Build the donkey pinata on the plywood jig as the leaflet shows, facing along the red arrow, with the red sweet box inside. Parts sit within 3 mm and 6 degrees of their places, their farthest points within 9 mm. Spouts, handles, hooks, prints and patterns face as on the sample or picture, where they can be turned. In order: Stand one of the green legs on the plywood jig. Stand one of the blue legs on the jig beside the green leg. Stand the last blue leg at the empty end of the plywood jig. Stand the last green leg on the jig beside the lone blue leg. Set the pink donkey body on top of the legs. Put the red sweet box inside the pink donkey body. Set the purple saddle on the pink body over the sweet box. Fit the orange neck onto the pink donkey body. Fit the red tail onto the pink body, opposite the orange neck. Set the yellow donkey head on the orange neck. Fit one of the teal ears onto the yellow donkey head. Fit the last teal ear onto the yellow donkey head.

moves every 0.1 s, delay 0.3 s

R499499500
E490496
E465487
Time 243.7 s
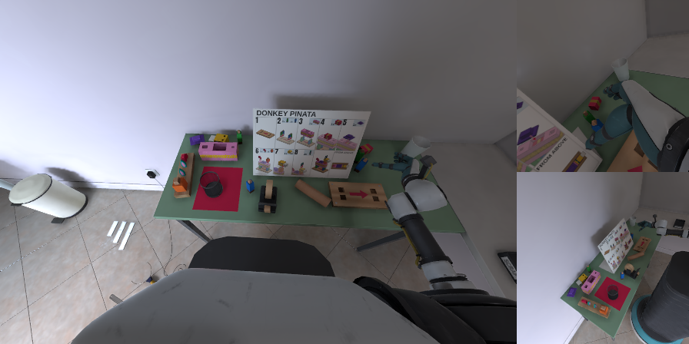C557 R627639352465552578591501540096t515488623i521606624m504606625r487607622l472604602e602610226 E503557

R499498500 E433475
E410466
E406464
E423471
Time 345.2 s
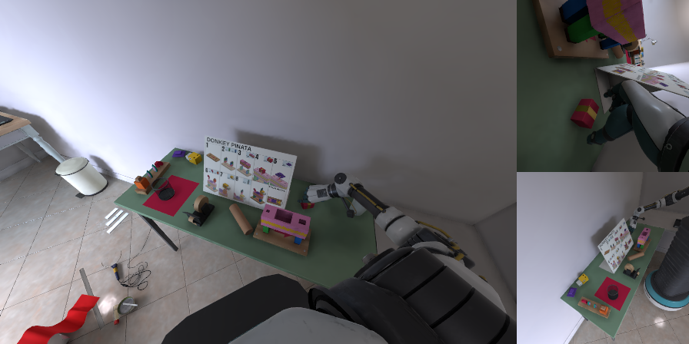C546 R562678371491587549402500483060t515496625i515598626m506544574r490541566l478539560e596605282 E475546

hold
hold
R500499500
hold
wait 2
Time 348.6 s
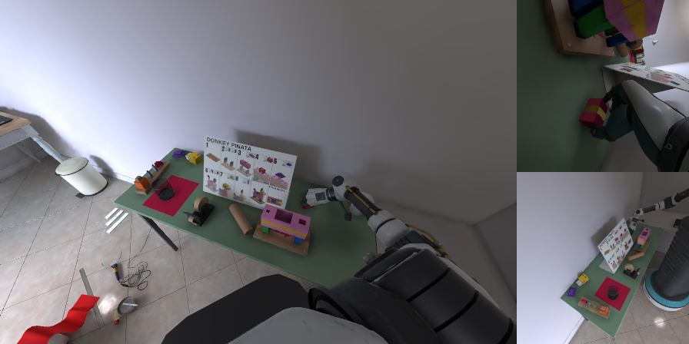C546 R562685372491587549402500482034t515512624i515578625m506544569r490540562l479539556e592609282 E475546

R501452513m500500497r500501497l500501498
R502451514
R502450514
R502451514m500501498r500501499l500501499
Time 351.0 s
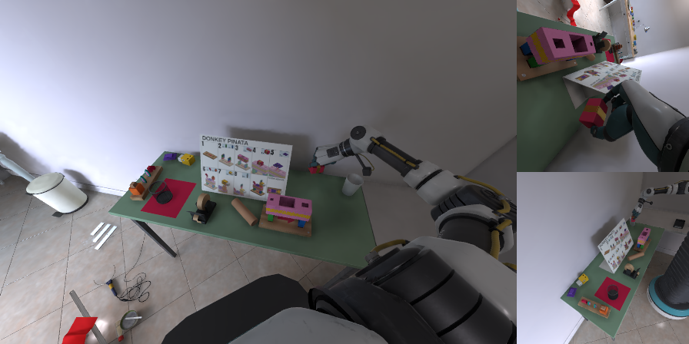C546 R564634386492587549402501482035t515512624i515578625m506545563r490542556l478542551e607578296 E475546

B498559452
B498555456
B498547462
B498539469
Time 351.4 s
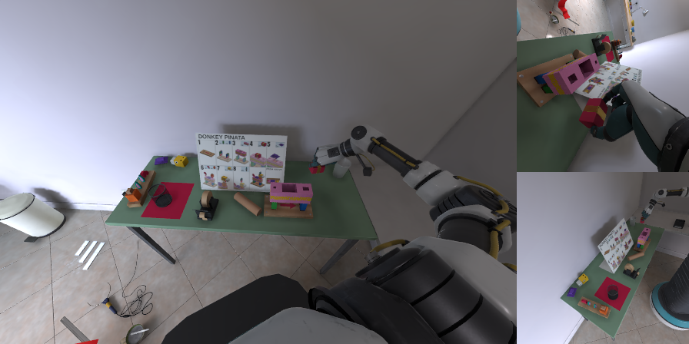C546 R565634386492587549402500483035t515512624i515578625m506545563r490542556l478542551e608579296 E475546

B499529476
B499519484
B500508493
hold
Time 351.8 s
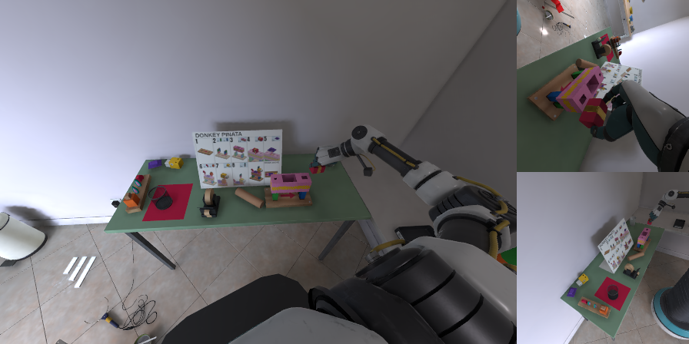C546 R566634387492586550402501483035t515512624i515578625m506545563r490542556l478542551e608579295 E475546

hold
hold
hold
hold
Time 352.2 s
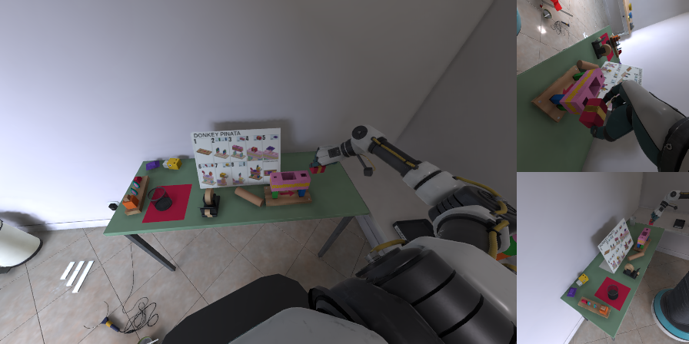C546 R566634386491587549402500483035t515512624i515578625m506545563r490542556l478542551e605579292 E475546

hold
hold
hold
hold
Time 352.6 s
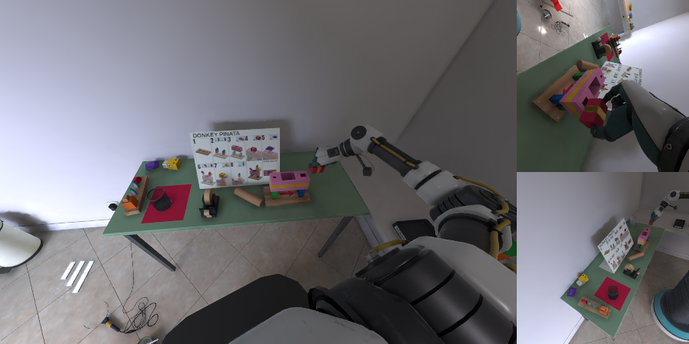C546 R565634386492587549402500482035t515512624i515578625m506545563r490542556l478542551e606579292 E475546

hold
R487500499500501500500
R473502499500502500500
R460505500500503500500
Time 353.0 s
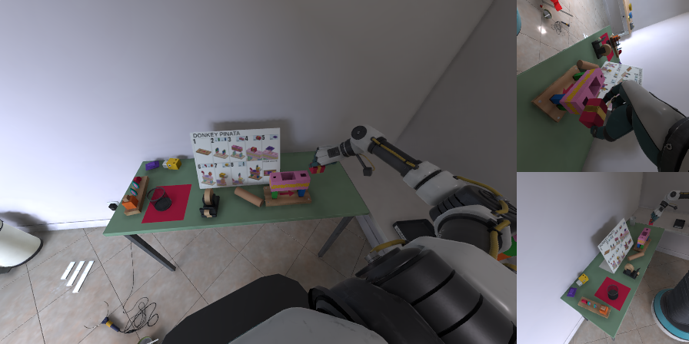C546 R565634386492587549402500483035t515512624i515578625m506545563r490542556l478542551e605579292 E475546

R452507501501505501500
R450509502501505501500
R453510502501505501500
R464511501
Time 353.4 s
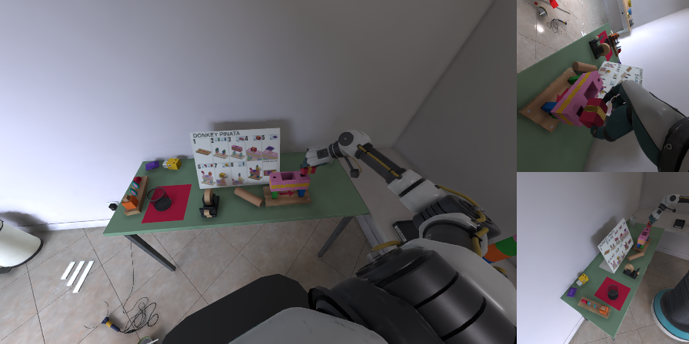C546 R553636387493587549401500486035t515512624i515578625m506545563r490542556l478542551e602587292 E475546

R479511500500502500500
R491507499
R497502499
hold
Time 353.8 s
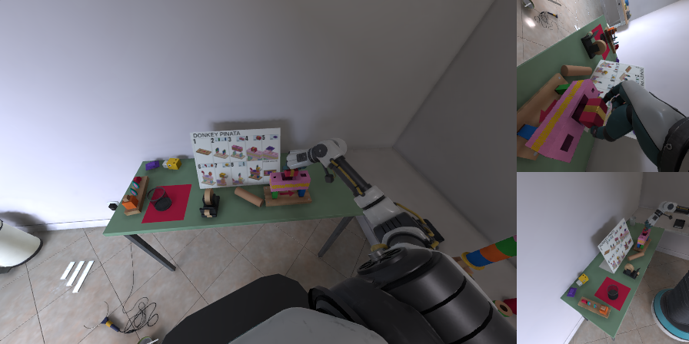C546 R536642387495586550400499492035t515512624i515578625m506545563r490542556l478542551e586608293 E475546

hold
Rt502512499i501488499r500501500
R499501499t501509499i500491499
R499503499t501507499i500493499
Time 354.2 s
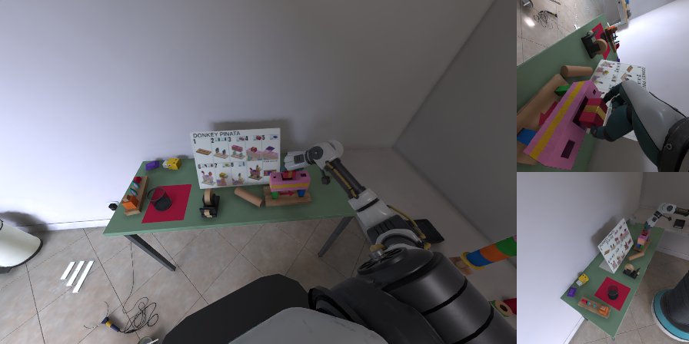C546 R535643388495586550400499492035t515512624i515578625m506545563r490542556l478542551e585609293 E475546

R499504499t500505500i500495500m500500502r500500501l501499501
R500504499t500505500m500499503r500499502l501499502
R500504499t500504500i501496500m500499504r500499503l501499503
R499504499m500499503r500499503
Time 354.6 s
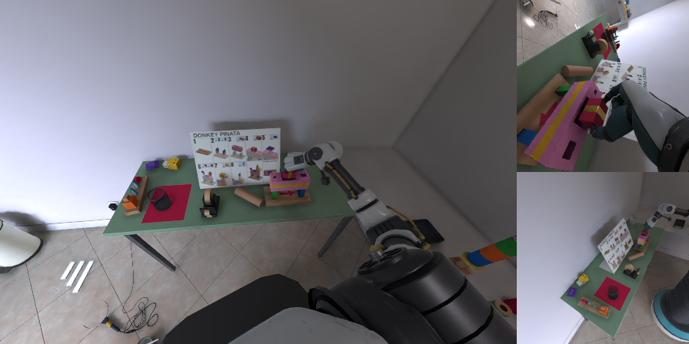C546 R535644388495586550400499492035t516511624i515578625m506545563r490543556l478542551e585609292 E475546

R499504499m500500503r500499503l500499502
R499504499t499504500i500497500l500499502
R499504499m500500502r500499502
R499504499t499503500m500500502l501500502
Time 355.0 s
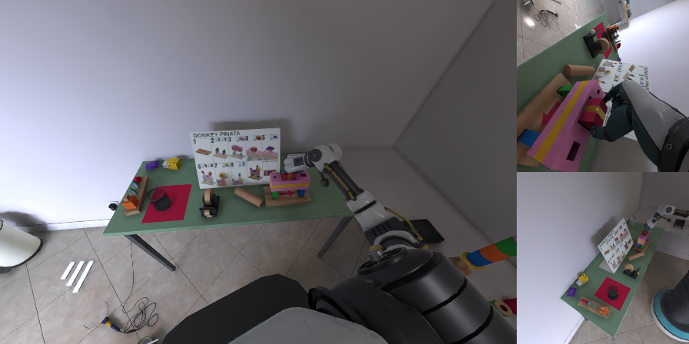C546 R535647388495586550400499492035t516511624i515579626m506544567r490542559l479541554e584610292 E475546

R499504499t500503500r500500502
R499504499
R499504499
R499502499m500500501
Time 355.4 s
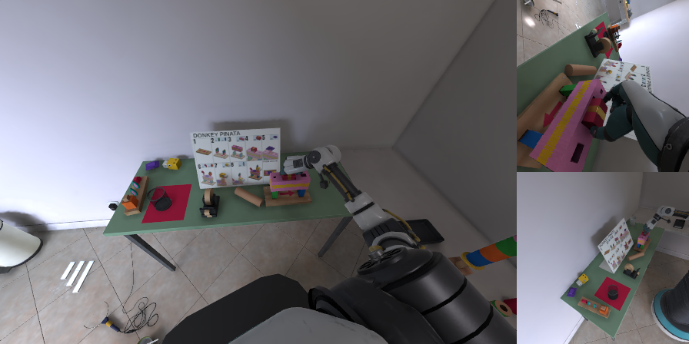C546 R535649388495586550400499492036t515511624i515579626m506544570r490541562l479540556e583611292 E475546

hold
hold
R499499499501498500500
R499499500501497501500
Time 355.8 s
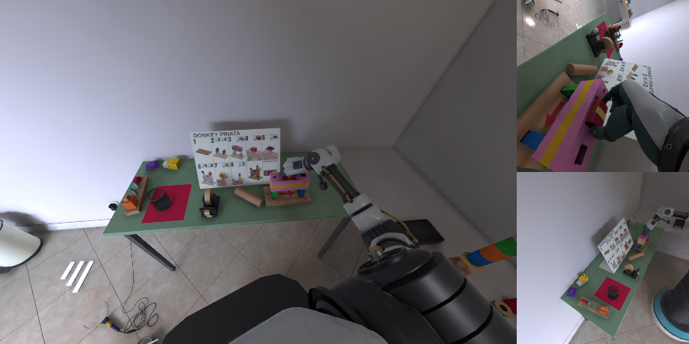C546 R535651388495586550400499492036t515511624i515579626m506544571r490541563l479540557e582612291 E475546

hold
hold
hold
Rt501502500i500498500
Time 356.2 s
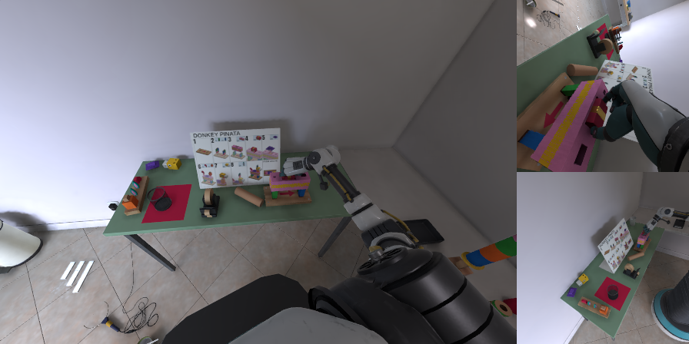C546 R535651388493586551401498490036t514511624i515579626m506544571r490541563l479540557e582612292 E475546

Rt500501500i500499500
Rt500499500i500501500
Rt500497500i500503500
Rt500494500i500505500
Rt500489500i500512500m500500502r500500501l500500501
Rt501489500i500509500r500500502l500500502
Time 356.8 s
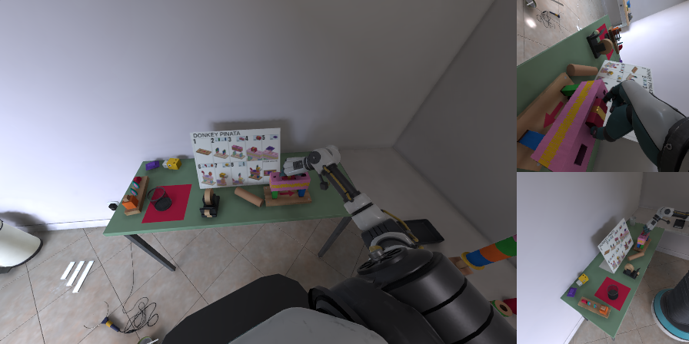C546 R535651388493586551401498490036t514510624i515580626m506544571r490541563l479540557e582612292 E475546

Rt502492499i500505499m500500502
Rm500500502r500500502
Rr500499501l500499501
Rt501500500r500499501
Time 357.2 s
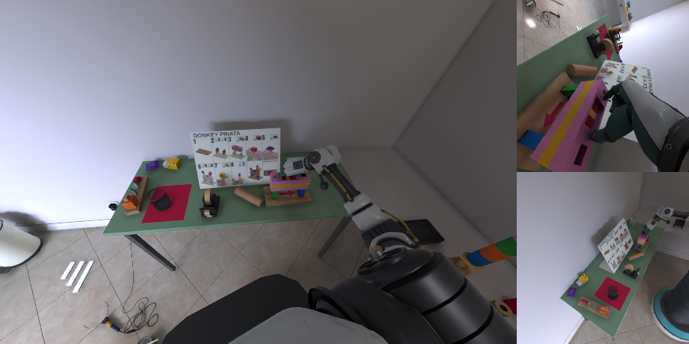C546 R535651388493586551401498490051t514501625i515590626m506544572r490541564l479540558e582612292 E475546

Rt501501500
R499498499t501502500
R499497499t500503501
R499495499
R499490499t499504500
R499485499t500503500
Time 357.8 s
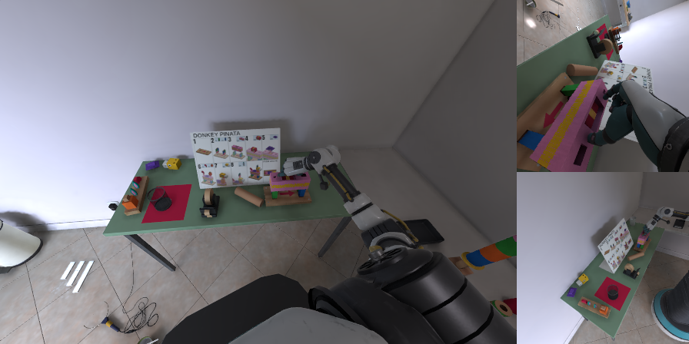C546 R535651388493586551401498490054t515498624i515591625m506544574r490540566l478539559e582612292 E475546

R499482499t500502500
R499482499
R500487499
hold
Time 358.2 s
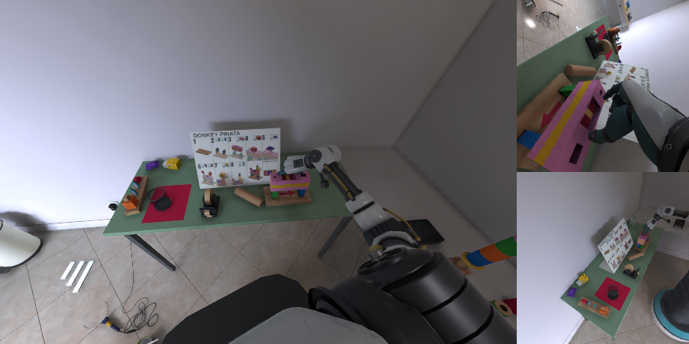C546 R535648388493586551401498490050t515502624i515591625m506544574r490540566l478539559e583611292 E475546

hold
hold
hold
R499494493t500505500i500495500
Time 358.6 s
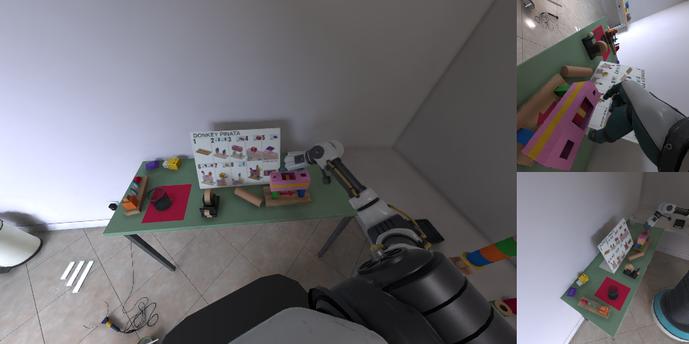C546 R535643388493586551401498490050t515503624i515591625m506544574r490540566l478539559e585609293 E475546

R499490485
R500490475t500501500i500497500
R501493467t500502500i500497500m500500499r500500499l501500499
R500496470i500499500m500499500r500500501l501500500
R499498478
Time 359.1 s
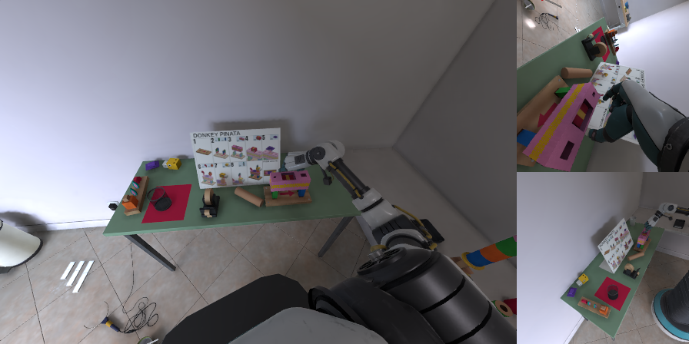C546 R535641385493586551401498490044t515506624i515587625m506544574r490540566l478539559e589607291 E475546

R498499489i500501500m500500501r500500501
hold
hold
hold
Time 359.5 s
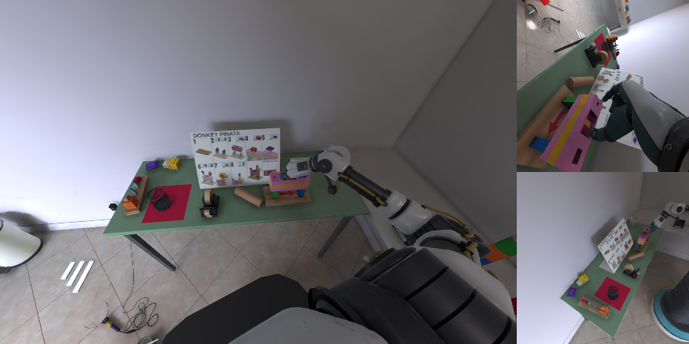C546 R535640374493586551401498490041t515507624i515585625m506543574r490540566l479539559e601595285 E475546

hold
B503500505
R499498499 B508501513
B514501523
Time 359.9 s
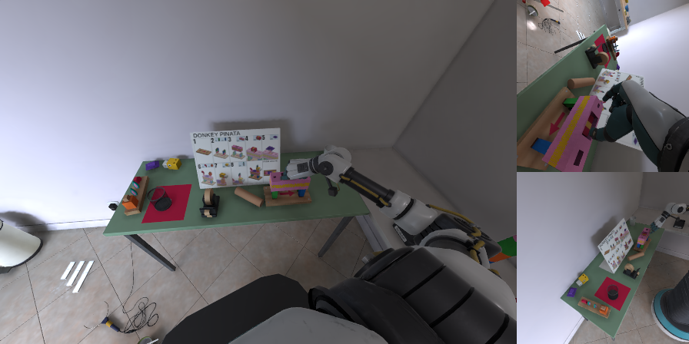C546 R535640373493586551401498490042t515508624i515586625m506544575r490540566l479539559e602594285 E475546

B520502532
B525502541
B530503549
B534503556
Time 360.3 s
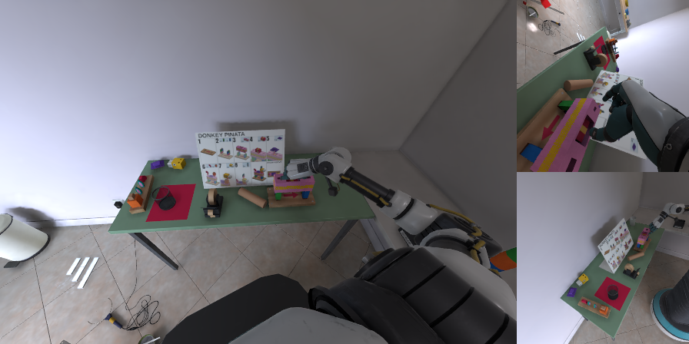C546 R535639373493586551401498490042t515508624i515586625m506544575r490540566l479539559e601594286 E475546

B538504564
B541505569
B544506573
B547506578
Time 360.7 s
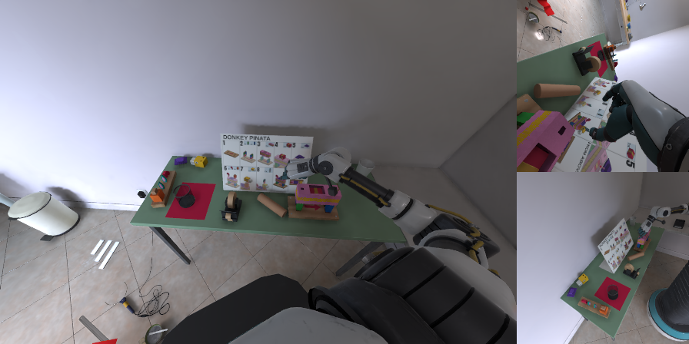C546 R535640373493586551401498490042t515508624i515586625m506544575r490540566l479539559e599594290 E475546

B547506579
B549507582
B549507581
B547506579
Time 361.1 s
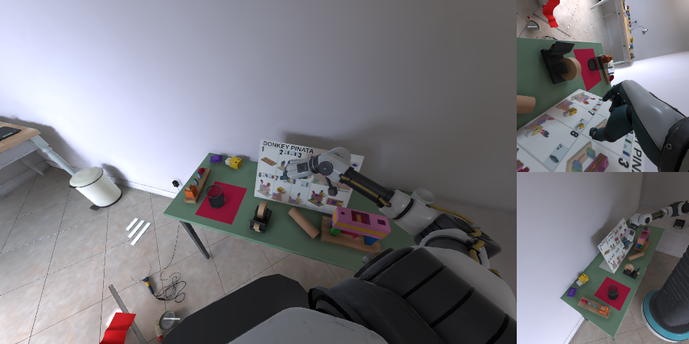C546 R535640373493586551401498490042t515508624i515586625m506544575r490540566l479539559e602594285 E475546

B546506577
B545505575
B542505570
B538505564
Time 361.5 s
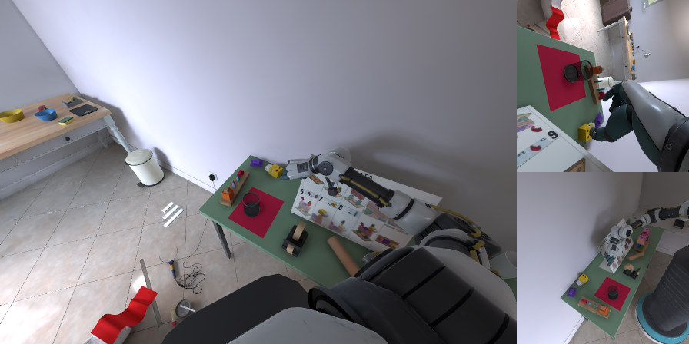C547 R535640372493586551401498490042t515508624i515586625m506544575r490540566l479539559e599594289 E475546

B535504559
B530503550
B526502543
B520502534
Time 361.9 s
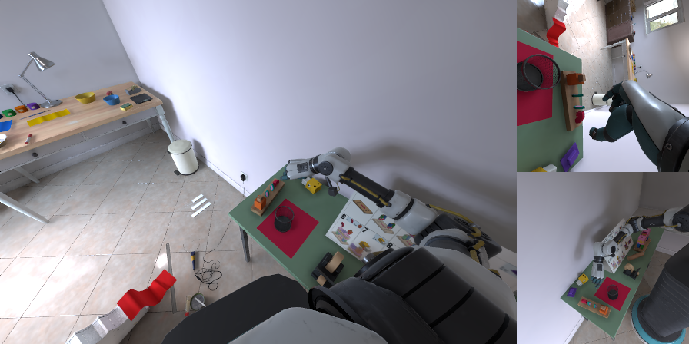C547 R535640372493586551401498490042t515508624i515586625m506544575r490540566l479539559e602594284 E475546

B515501525
B509500515
hold
hold
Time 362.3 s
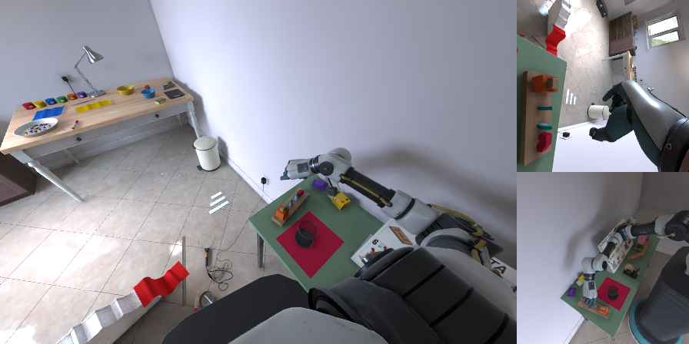C547 R535640372493586551401498490042t515508624i515586625m506544575r490540566l479539559e603593284 E475546

hold
hold
hold
hold
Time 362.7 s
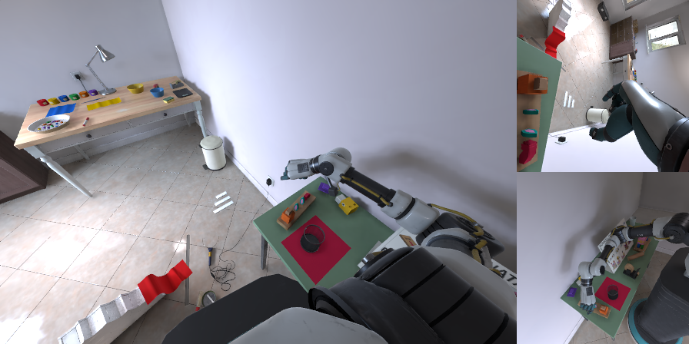C546 R535640373493586551401498490042t515508624i515586625m506544575r490540566l479539559e603594285 E475546

hold
hold
hold
R508505503500502500500
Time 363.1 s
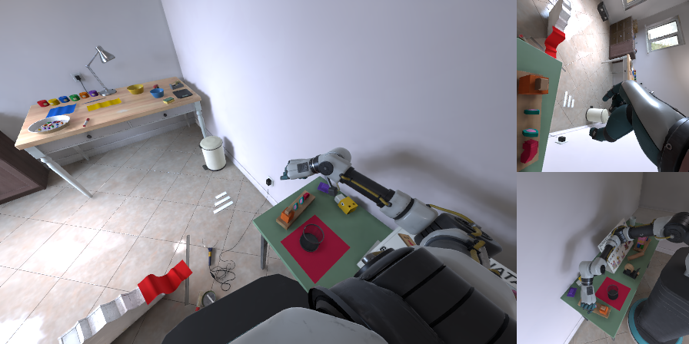C546 R535640373493586551401498490042t515508624i515586625m506544575r490540566l479539559e602594285 E475546

R518512508500505500500
R528519512500508500500
R533523515500511499500
R536525517500513499500
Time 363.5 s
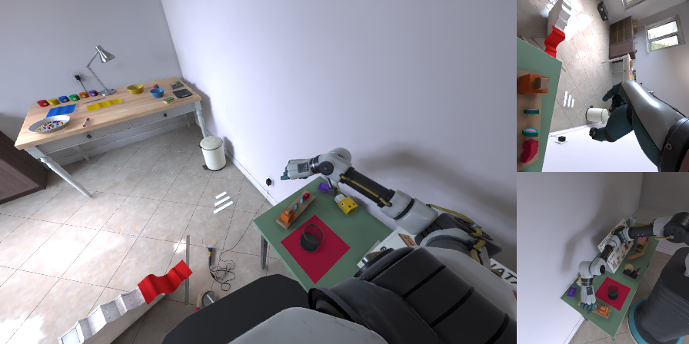C546 R538642374494586551400498492042t515508624i515586625m506544575r490540566l479539559e603593285 E475546

R536525517500514499500
R537525517500514499500
R537526516500514500500
R536525516500515499500
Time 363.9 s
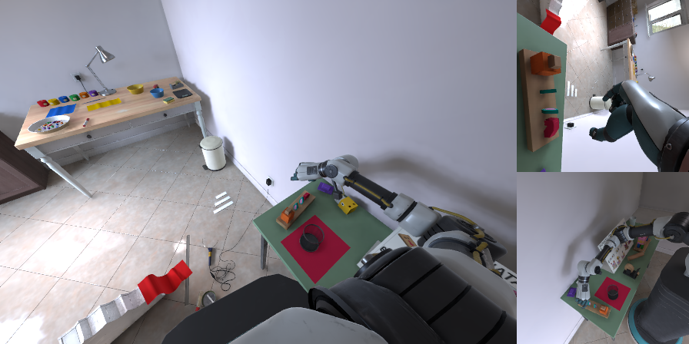C546 R550651380502586551400498506042t515508624i515586625m506544575r490540566l479539559e603595283 E475546

R537525517500515499500
R536525517500514499500
R536525517499514499500
R536525516499513499500
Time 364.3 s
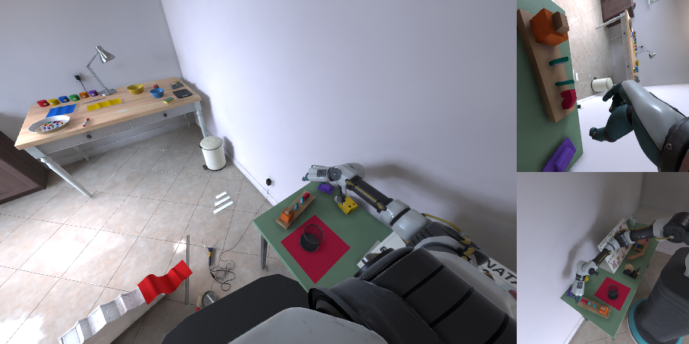C546 R567662387513586549404499527042t515508624i515586625m506544575r490540566l479539559e599601283 E475546

R534523515500511499500
R526517512501508500500
R518511508501505500500
R508504504500503499500
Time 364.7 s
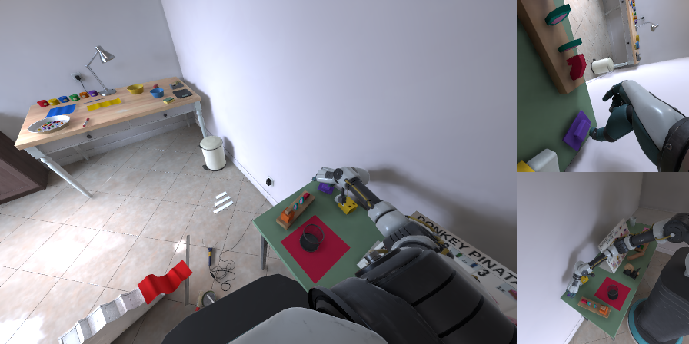C546 R584674394523587544411500546042t515508624i515586625m506544575r490540566l479539559e590607288 E475546

hold
hold
R499498498
hold
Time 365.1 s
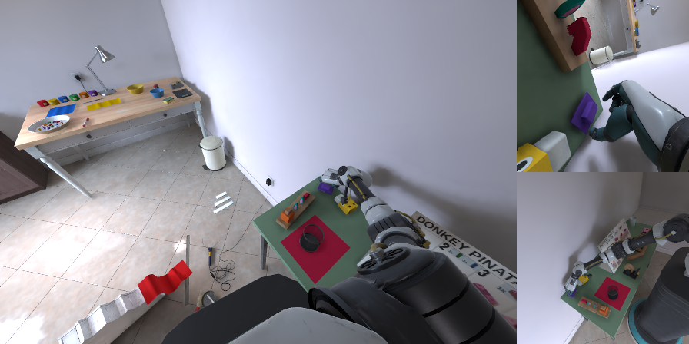C546 R593680398526587542415500553042t515508624i515586625m506544575r490540566l479539559e584608294 E475546

hold
hold
hold
R498497498
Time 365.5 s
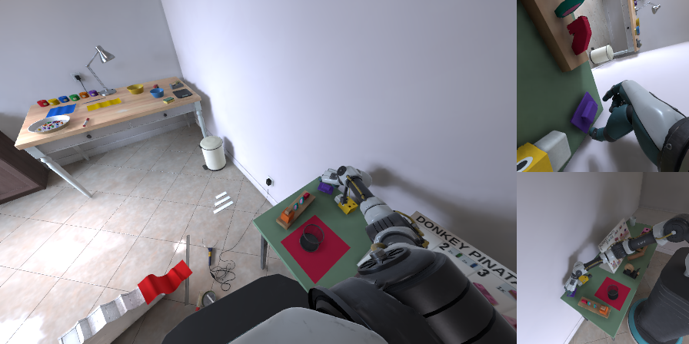C546 R593681398527587542416500553042t515508624i515586625m506544575r490540566l479539559e584608294 E475546

R498496498
hold
hold
hold
R499505499t500504500i500494500
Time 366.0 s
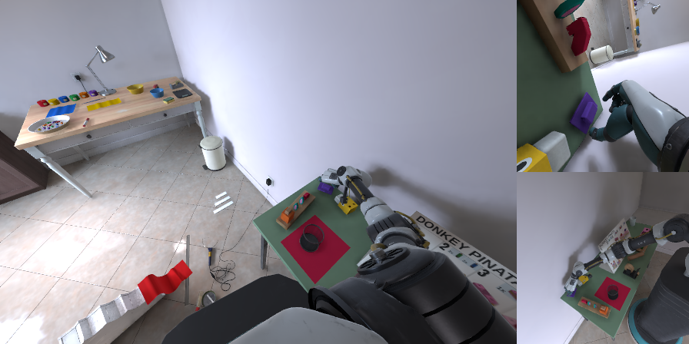C546 R593680398527587542415500553042t515508624i515586625m506544575r490540566l479539559e584608294 E475546

R499512499
R498514499t500504500i500494500
R498511499t500504500i500495500
R498506498i500495500
Rt500503500i500495500
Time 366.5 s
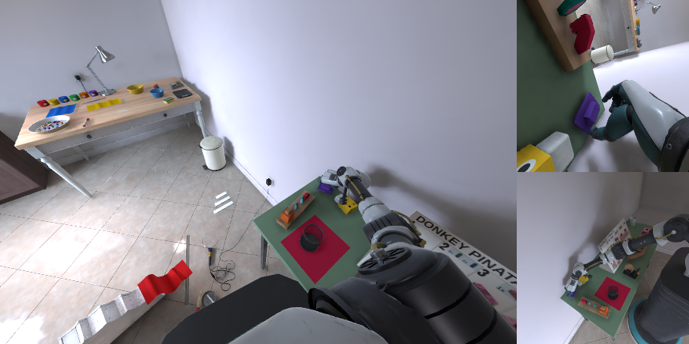C546 R593683398527587542415500553037t515510624i515582625m506544575r490540566l479539559e582609296 E475546

Rt500504500i500495500
Rt500504500i500495500
Rt500504500i500496500
Rt500501500i500499500
